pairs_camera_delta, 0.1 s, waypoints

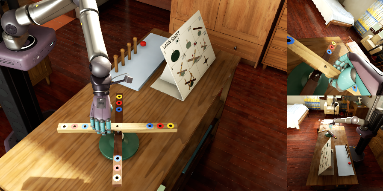R -138 123 1086, 1 72 69, 2 69 -72, 26, tips 15 25 124, 21 67 125, 4 67 126, -13 66 122, -28 62 109. Camera 979, 2 -72 -69

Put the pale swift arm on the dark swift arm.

position x=-1 y=-2 z=+9 rotation rx=+0.0 ry=+0.0 rz=-0.1 grip=-15 thumb thumb_x=+0 thumb_y=+28 thumb_z=-10 index index_x=+0 index_y=-16 index_z=-5 middle middle_x=+1 middle_y=-8 middle_z=-3 ring ring_x=+0 ring_y=-4 ring_z=-1 little little_x=+0 little_y=+1 little_z=+0
